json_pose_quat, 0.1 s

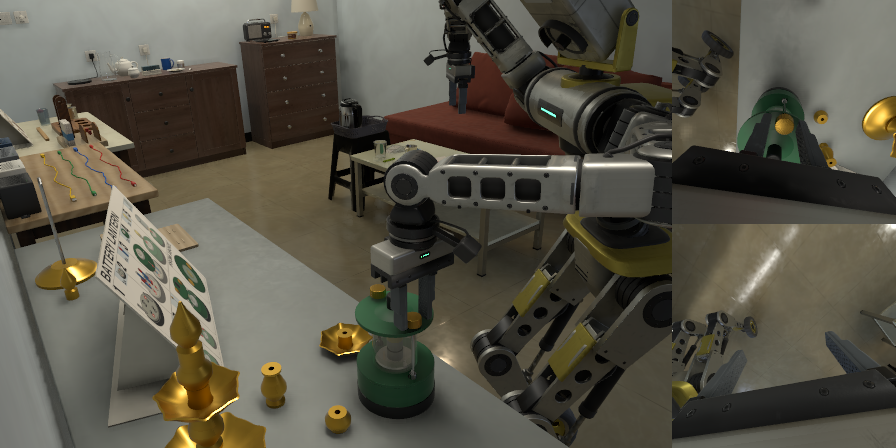R 160 -553 276, 0 0 -100, 0 -100 0, 110. L 436 376 178, 0 0 -100, 85 52 0, 35. Base. Camera 536 1021 614, 0 -91 -41, -100 2 -6
{"right": {"position": [0.160, -0.553, 0.276], "rotation": [0.001, 1.000, 0.000, 0.001], "gripper": 0.110}, "left": {"position": [0.436, 0.376, 0.178], "rotation": [0.000, -0.488, -0.873, 0.002], "gripper": 0.035}, "base": [0.000, 0.000, 0.000]}

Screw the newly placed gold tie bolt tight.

{"right": {"position": [0.159, -0.553, 0.276]}, "left": {"position": [0.435, 0.376, 0.178], "rotation": [0.000, -0.491, -0.871, 0.002], "gripper": 0.002}}
